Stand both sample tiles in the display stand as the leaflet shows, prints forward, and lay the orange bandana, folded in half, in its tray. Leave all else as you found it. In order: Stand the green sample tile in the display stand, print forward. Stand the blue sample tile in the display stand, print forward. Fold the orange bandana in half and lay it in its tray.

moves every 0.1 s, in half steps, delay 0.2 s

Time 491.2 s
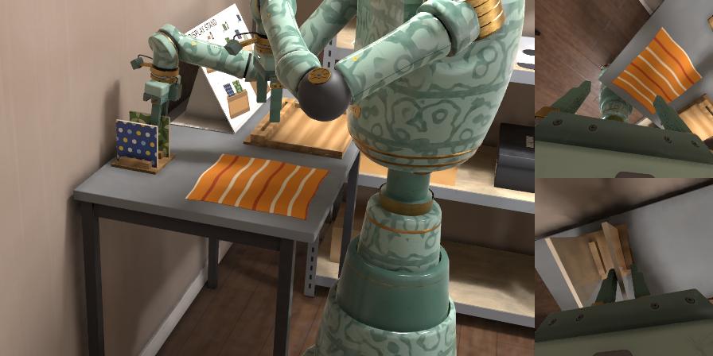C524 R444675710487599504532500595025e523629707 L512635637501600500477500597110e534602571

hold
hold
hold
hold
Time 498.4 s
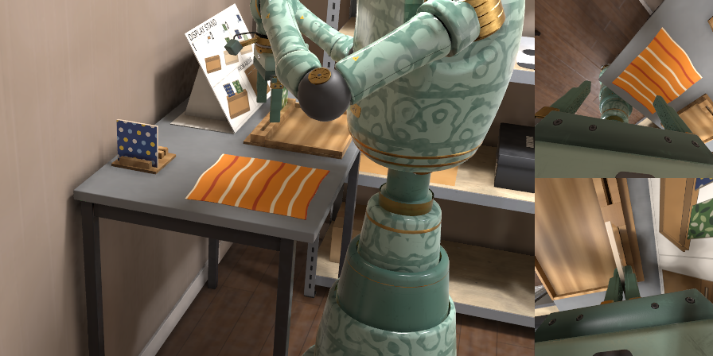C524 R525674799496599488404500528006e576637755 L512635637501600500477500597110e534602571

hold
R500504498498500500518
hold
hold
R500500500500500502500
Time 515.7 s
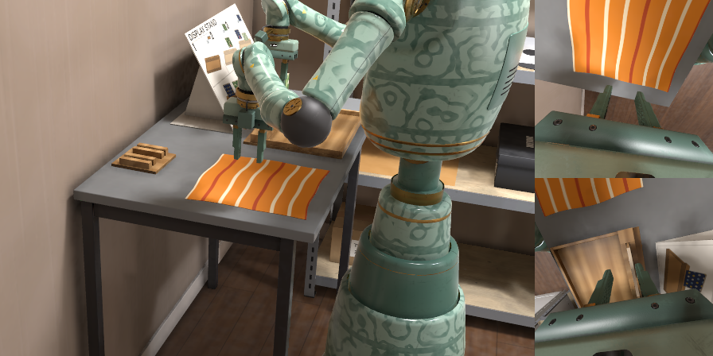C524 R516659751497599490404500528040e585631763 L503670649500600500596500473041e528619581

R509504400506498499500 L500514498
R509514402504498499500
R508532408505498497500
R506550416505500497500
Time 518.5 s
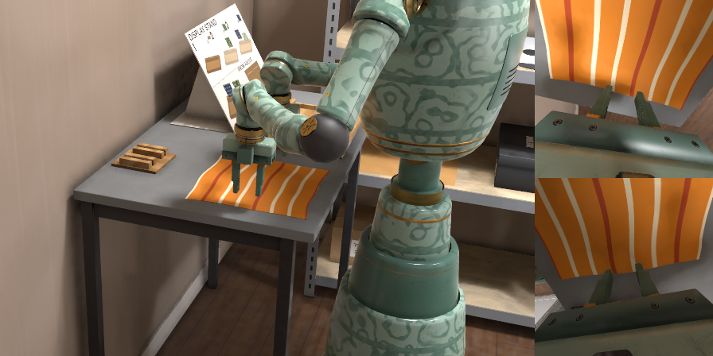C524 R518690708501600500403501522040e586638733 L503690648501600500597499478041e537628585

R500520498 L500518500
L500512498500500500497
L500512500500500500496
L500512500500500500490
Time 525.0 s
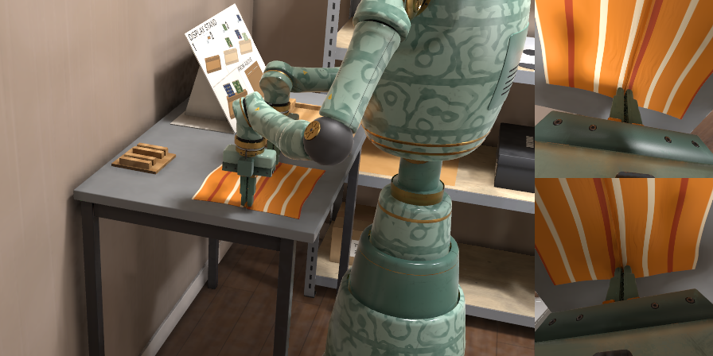C524 R517694708500600500402500521003e586638733 L504695648500600500598500479003e539629586

R502424500 L500422500
R500418502 L500416500
R500416502 L500414500
R500414500 L500414500
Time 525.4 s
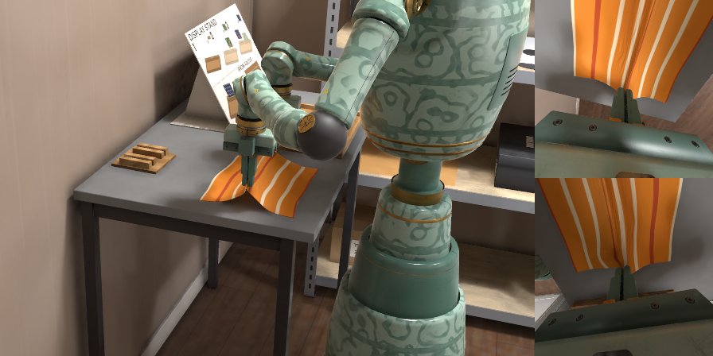C524 R517680708499600500402499521002e585637734 L503681648500600500598500479002e535626583

R500414502 L502414500
R501416506 L503416505e456460497
R506426530 L505424527e449472521
R512440555 L508438554500502500500
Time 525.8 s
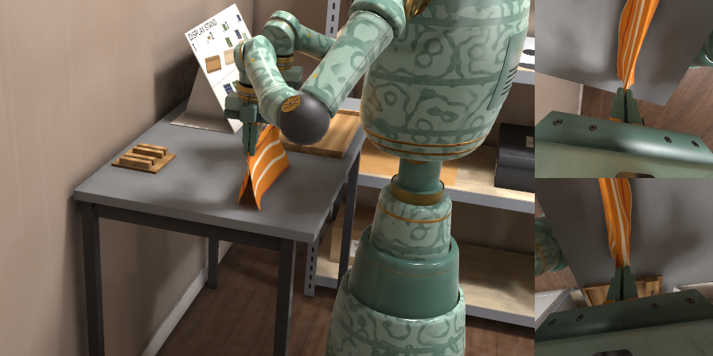C524 R517662709499600500402499522002e578632742 L504662649500600500598500479002e527617580

R515466582500502498500 L511464582
R518490597 L514490596
R521502604500502498500e539496571 L515502603500502500500e464524603
R521502604500502500500e544496568 L517502603
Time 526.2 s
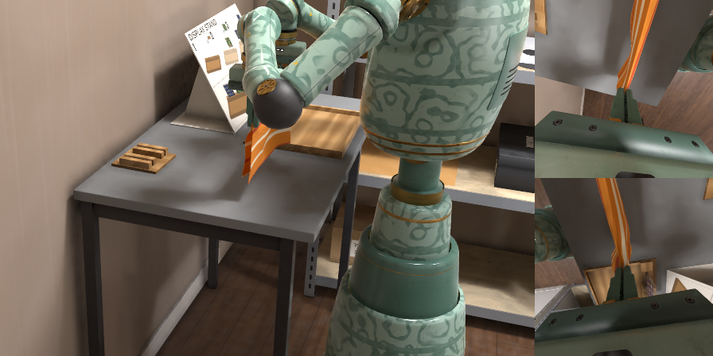C524 R520652722500600500403500522002e575626757 L505652662500600500597500478002e515614589

R519502603500504500500 L516502605502502500500e470502602
R519504601 L516504605502502500500
R521504602 L515504603
R521504602502502500500 L517504603502502500500
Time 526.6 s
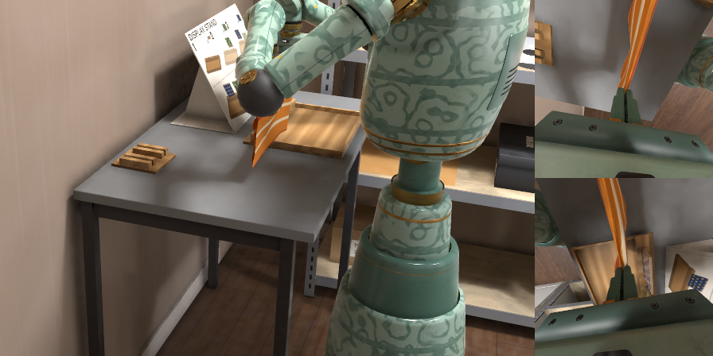C524 R524652744500600499403500524002e584625771 L508652684500600500597500476002e507616611

R519504601502504500500 L516502605502504500500e512508604
R519504601 L516504605e523508604
R519502601502502500500 L515504603500502500500e529504601
R521504602502504500500e529496518 L515504603502502500500
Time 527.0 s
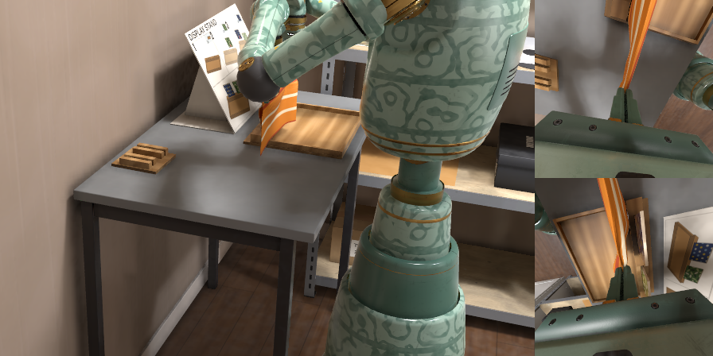C524 R528653766500600500403500526002e593625779 L512653706500600500597500474002e506617634

R519504601e522500510 L517504603502502500500
R519504600e517498509 L517504601502502500500
R517502591502502500500e511498508 L515504592502504502500
R515500578e505496505 L513502580
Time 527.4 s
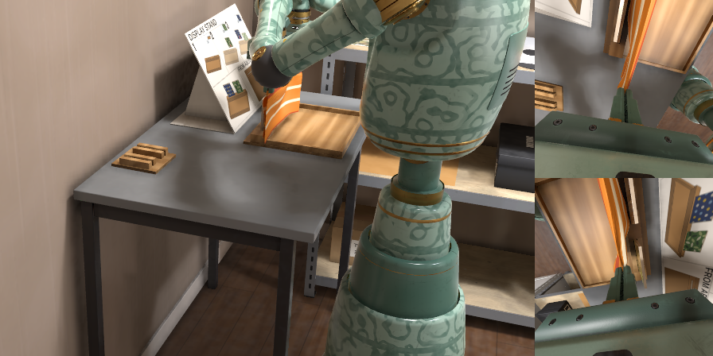C524 R532654788500600499404500527002e600624784 L515654728501600499596499473002e513616655

R512500555502502500500e502498502 L509502557
R508500534e500498502 L506502534
R503500515e498500500 L501502515
hold
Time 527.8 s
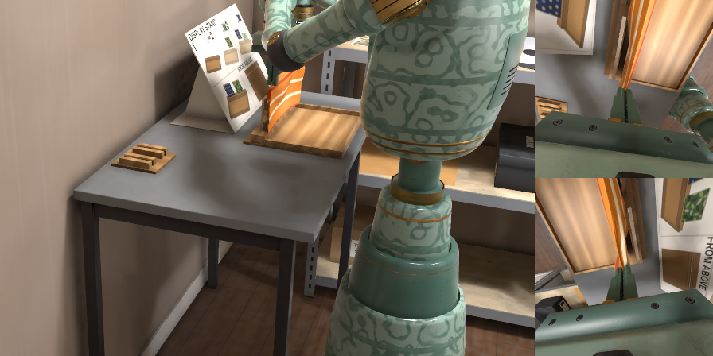C524 R535654803500600499404500528002e601623785 L517654744500600499596500472002e521612671

hold
hold
hold
hold
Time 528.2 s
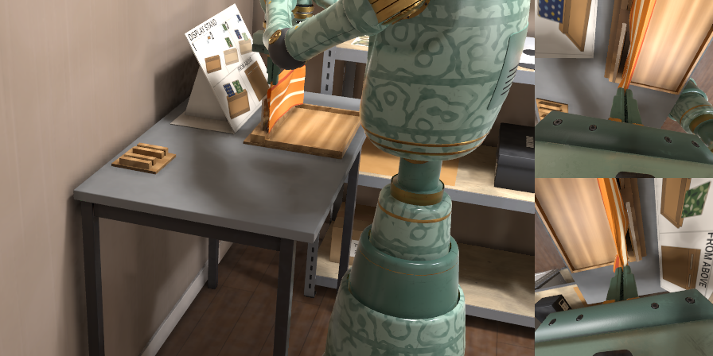C524 R535654804500600500404500528002e601623785 L517654745500600500596500471002e522611673

hold
hold
hold
hold
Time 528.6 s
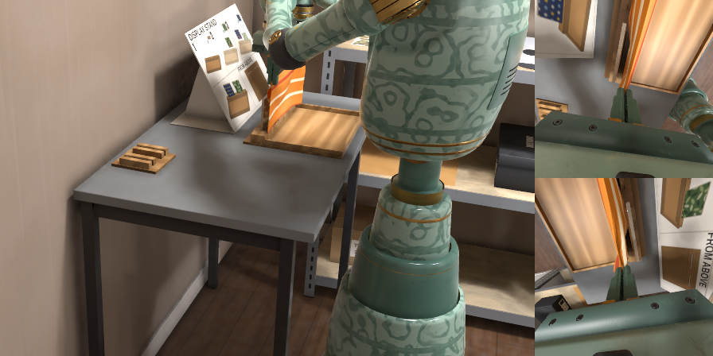C524 R535654804500600500404500528002e601623785 L517654745500600500596500471002e522611673

hold
R504504501 L509506498
R508512500 L519516496
R515530497e509524477 L526534493
R524546492e517536465 L531548490
R541544488e537536468 L544546484
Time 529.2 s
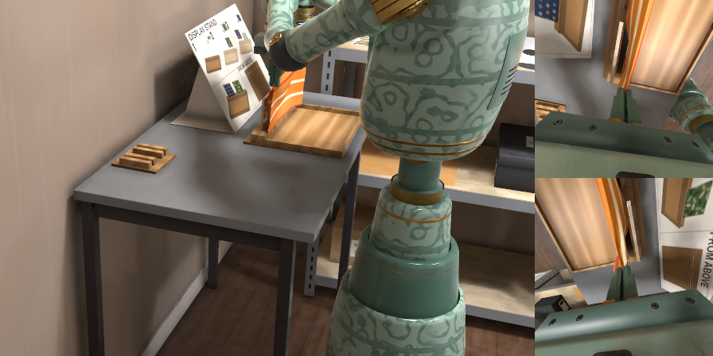C524 R535655804500600500404500528002e602624784 L518655745500600500596500471002e523612673

R556534482 L558536483
R565530482 L565532480
R563534482 L563534480
R558540483 L556538482
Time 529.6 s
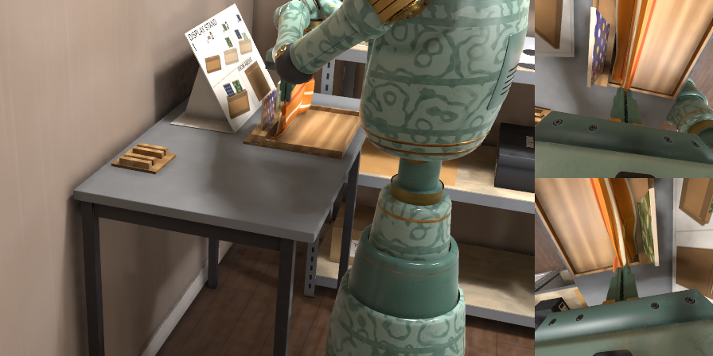C524 R543664802499600500404499528002e609631778 L528665742499600500596501472002e527619669

R554544482 L554544484
R550546485e537528448 L550546483
R545546486e529528443 L546548484
R541548488e518526438 L540548485
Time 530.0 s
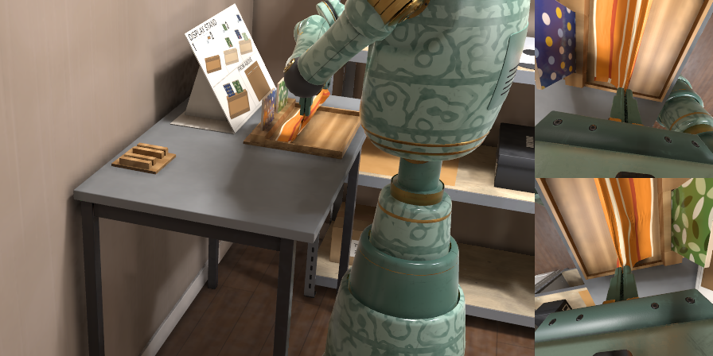C524 R556673798499600500404499528002e621637770 L541674738500600500596500472002e532625666

R537548489e512522439 L535548488
R533546490 L531546490
R528540491e505512452 L526542491
R522532494e498510457 L522532492
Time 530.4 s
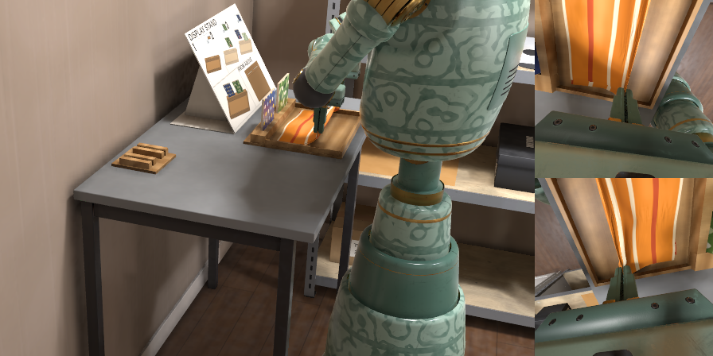C524 R565684795499600500404500528002e626643757 L550684736500600500596500472002e537630664

R515524495e496508467 L515524495
R509512498e497504483 L507512497
hold
hold
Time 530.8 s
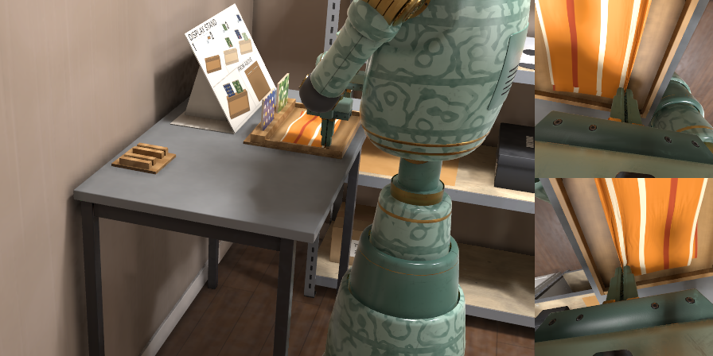C524 R570691794500600500404500528002e626645748 L555692734500600500596500472002e540632663

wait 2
R500500500500500500523 L500500498500500500523
hold
L500502500
R500500500
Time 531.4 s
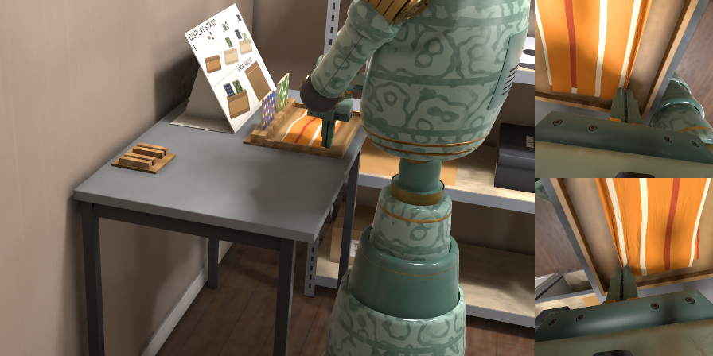C524 R570691794500600500404500528014e626645748 L555692734500600500596500472005e540632663

R500498500 L500496500
R500490500 L500488500
R500478500 L500478500
R500462500 L500462500
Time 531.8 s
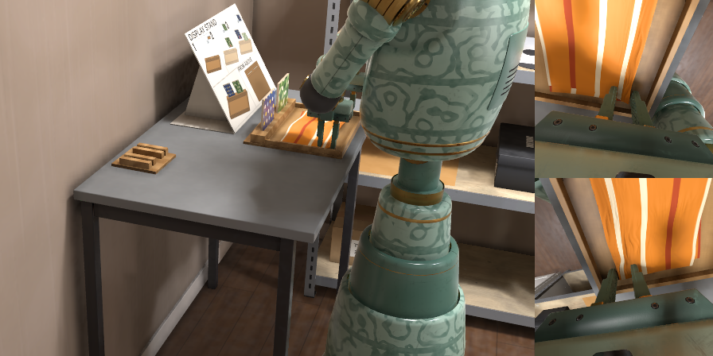C524 R570691794500600500404500528025e626645748 L555692734500600500596500472025e540632663

R498446500500500500524 L500448500500500500524
R494432501 L496432501
R489420502500500500538 L489420502498500500540
R487412504 L487412506498500500531
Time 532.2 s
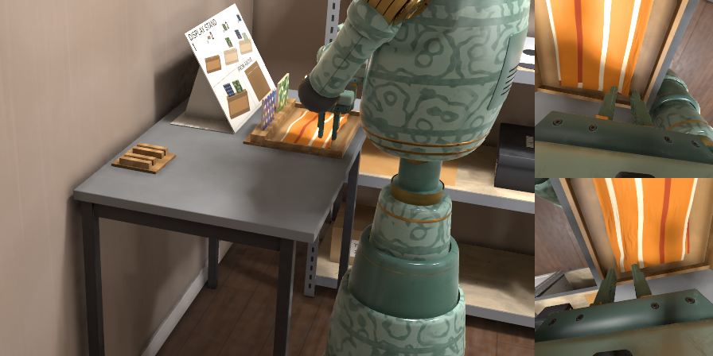C524 R570684794500600500404500528043e628644753 L555684734500600501596500472030e539631662

R485410505498500500523 L486410508500500500532e461464523
R485420505 L487418506e440448525
R487432504498500500508 L487432502498500500508e443446521
R492450500 L492452500e460456517
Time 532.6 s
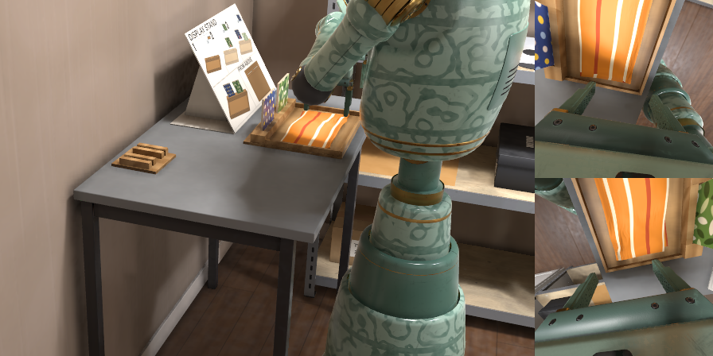C524 R568666795500600501404500528102e631637769 L552666735500600501596500472102e534627666

R496468501 L496468501e473468511
R498484502 Le485484505
L498496500
hold
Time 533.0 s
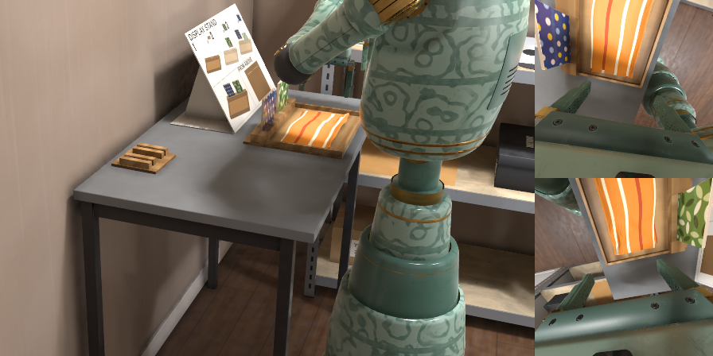C524 R566655795500600500404500528110e631629782 L550656735500600500596500472110e525617669

hold
hold
hold
hold
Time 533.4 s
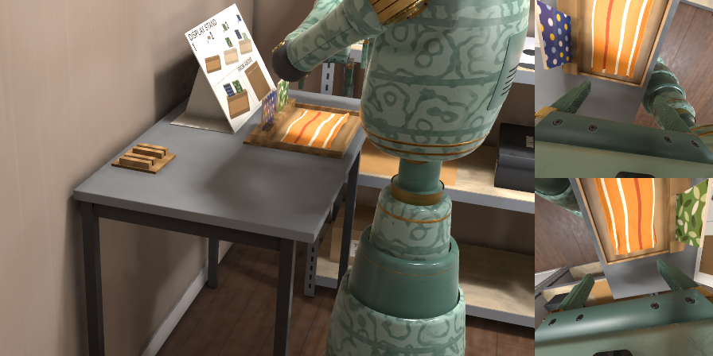C524 R565654796500600500404500528110e631629782 L550655735500600500596500471110e524617669

hold
hold
hold
hold
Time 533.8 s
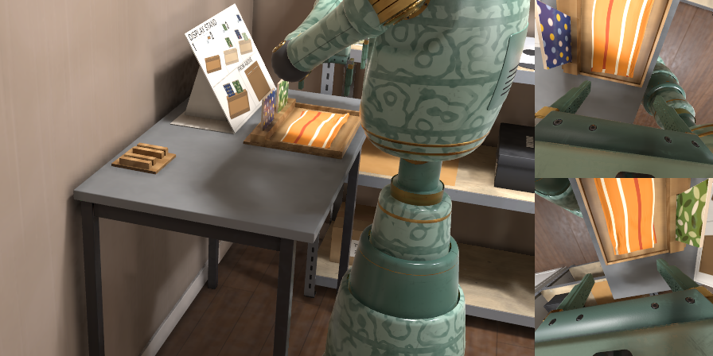C524 R565654796500600500404500528110e631629782 L550655735500600500596500472110e524617669

hold
hold
hold
hold
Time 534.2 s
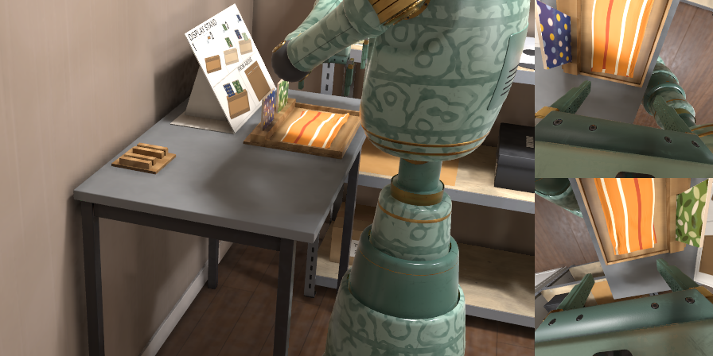C524 R565654796500600500404500528110e631629782 L550655735500600500596500472110e524617669

done
